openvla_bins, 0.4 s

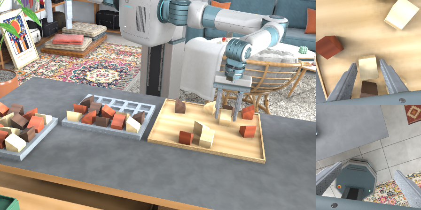R -432 -362 1391, -7 88 47, -77 -35 54, 128. L 256 41 1198, -7 88 47, -97 -16 16, 56. Base. Camera 620, 7 -88 -47

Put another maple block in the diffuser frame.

128 128 128 128 128 128 255 128 128 128 128 128 128 53 128 128 128
